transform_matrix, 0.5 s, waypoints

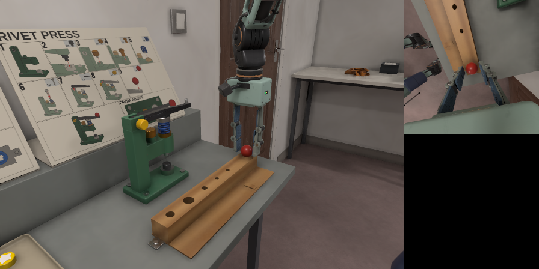R 487 -67 73, -2 0 -100, 100 -6 -2, 44. Base. Camera 222 540 375, 52 -77 -38, -83 -55 -1
matrix: 0.058 0.998 -0.016 0.487 0.998 -0.058 0.000 -0.067 -0.001 -0.016 -1.000 0.073; gripper: 0.044
base: 0.000 0.000 0.000

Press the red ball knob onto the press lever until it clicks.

matrix: 0.059 0.998 -0.013 0.487 0.998 -0.059 0.000 -0.066 -0.001 -0.013 -1.000 0.066; gripper: 0.021
